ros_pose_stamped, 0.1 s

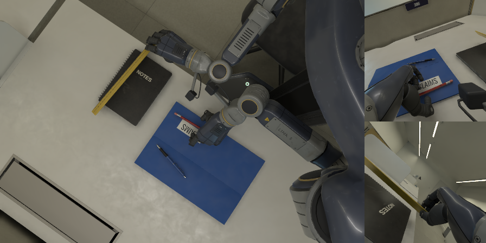R 343 -256 54, 56 -47 -68, 57 -38 73, 0, tips 16 40 124, 22 54 125, 4 51 125, -13 48 121, -27 50 109. L 246 12 27, 27 -24 -93, -67 -75 0, 28, tips 16 -18 106, 16 -77 107, 6 -44 74, -10 -40 66, -21 -39 59. Camera 306 69 943, -2 -9 -100, -98 19 0
right_pose: {position: {x: 0.3432, y: -0.2559, z: 0.0536}, orientation: {x: 0.815, y: 0.418, z: 0.154, w: 0.370}}
right_gripper: {position: 0.0000}
right_thumb: {thumb_x: 0.0161, thumb_y: 0.0399, thumb_z: 0.1237}
right_index: {index_x: 0.0216, index_y: 0.0543, index_z: 0.1251}
right_middle: {middle_x: 0.0042, middle_y: 0.0512, middle_z: 0.1245}
right_ring: {ring_x: -0.0126, ring_y: 0.0479, ring_z: 0.1210}
right_little: {little_x: -0.0274, little_y: 0.0503, little_z: 0.1094}
left_pose: {position: {x: 0.2465, y: 0.0123, z: 0.0267}, orientation: {x: 0.919, y: -0.350, z: 0.171, w: 0.064}}
left_gripper: {position: 0.0276}
left_thumb: {thumb_x: 0.0162, thumb_y: -0.0175, thumb_z: 0.1064}
left_index: {index_x: 0.0161, index_y: -0.0767, index_z: 0.1073}
left_middle: {middle_x: 0.0062, middle_y: -0.0436, middle_z: 0.0741}
left_ring: {ring_x: -0.0095, ring_y: -0.0399, ring_z: 0.0657}
left_little: {little_x: -0.0211, little_y: -0.0393, little_z: 0.0593}

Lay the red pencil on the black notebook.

right_pose: {position: {x: 0.3431, y: -0.2553, z: 0.0514}, orientation: {x: 0.811, y: 0.427, z: 0.155, w: 0.368}}
right_thumb: {thumb_x: 0.0168, thumb_y: 0.0531, thumb_z: 0.1187}
right_index: {index_x: 0.0202, index_y: 0.0463, index_z: 0.1223}
right_middle: {middle_x: 0.0045, middle_y: 0.0468, middle_z: 0.1221}
right_ring: {ring_x: -0.0121, ring_y: 0.0455, ring_z: 0.1198}
right_little: {little_x: -0.0275, little_y: 0.0507, little_z: 0.1095}
left_pose: {position: {x: 0.2467, y: 0.0126, z: 0.0241}, orientation: {x: 0.919, y: -0.350, z: 0.171, w: 0.064}}
left_gripper: {position: 0.0274}
left_thumb: {thumb_x: 0.0162, thumb_y: -0.0174, thumb_z: 0.1067}
left_index: {index_x: 0.0161, index_y: -0.0765, index_z: 0.1072}
left_middle: {middle_x: 0.0062, middle_y: -0.0435, middle_z: 0.0743}
left_ring: {ring_x: -0.0096, ring_y: -0.0400, ring_z: 0.0656}
left_little: {little_x: -0.0213, little_y: -0.0398, little_z: 0.0589}
